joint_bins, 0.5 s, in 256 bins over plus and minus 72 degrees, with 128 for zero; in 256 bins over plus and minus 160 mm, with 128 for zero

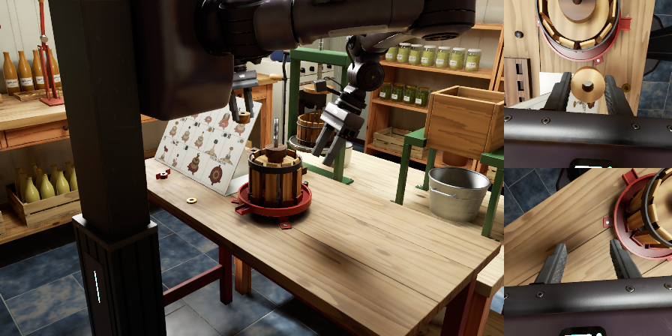R joints 107 65 -119 121 -77 25 -4, 313 -232 214, -37 23 -90, 53 85 0, 55. L joints 96 43 -95 130 -71 5 -98, 339 58 253, -3 -26 -97, -99 12 0, 41. Torso joints 821. Base. Camera -487 -757 564, 67 64 -38, 69 -73 1

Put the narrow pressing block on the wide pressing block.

128 128 128 128 128 128 128 128 143 97 130 107 131 145 131 73 128 128 128 128
